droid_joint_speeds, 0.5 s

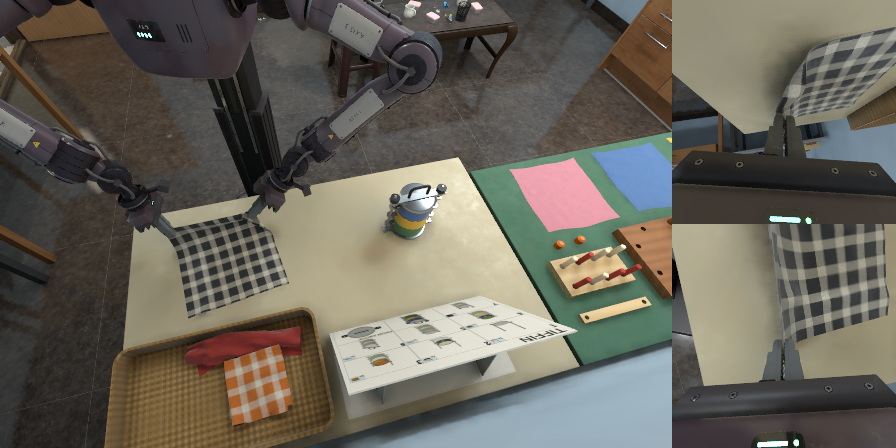R joints 69 44 -114 110 -37 -25 31, 371 -87 70, 14 28 -95, 91 34 24, 2. L joints 52 69 -127 120 19 -10 -157, 292 127 82, 40 -62 -68, 91 33 23, 2. Torso joints 845. Base. Camera 746 410 844, -50 -5 -86, -11 99 1

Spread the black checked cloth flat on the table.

[-0.17, 0.10, -0.13, 0.05, 0.33, -0.16, -0.25, 1.00, -0.29, -0.21, -0.05, -0.14, 0.36, -0.06, -0.18, 1.00, 0.000, 0.000, 0.000, 0.000]
